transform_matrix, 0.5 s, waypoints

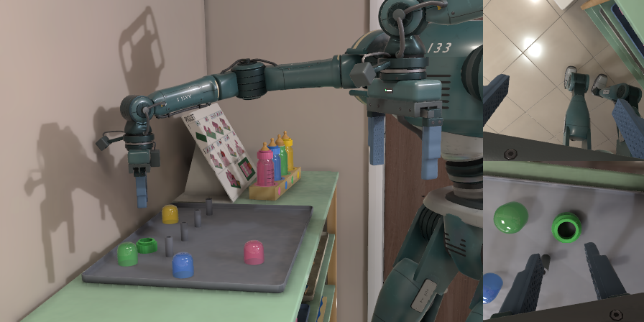R 600 -363 127, 1 0 -100, -28 -96 0, 45. L 367 273 293, 0 0 -100, 0 -100 0, 110. Base. Camera 919 989 468, -38 -91 -19, -92 39 -3
right matrix: 0.959 -0.284 0.005 0.600 -0.284 -0.959 0.001 -0.363 0.005 -0.002 -1.000 0.127; gripper: 0.045
left matrix: 1.000 0.001 0.001 0.367 0.001 -1.000 0.000 0.273 0.001 0.000 -1.000 0.293; gripper: 0.110
base: 0.000 0.000 0.000

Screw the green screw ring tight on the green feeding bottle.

right matrix: 0.959 -0.284 0.003 0.596 -0.284 -0.959 0.000 -0.366 0.003 -0.001 -1.000 0.035
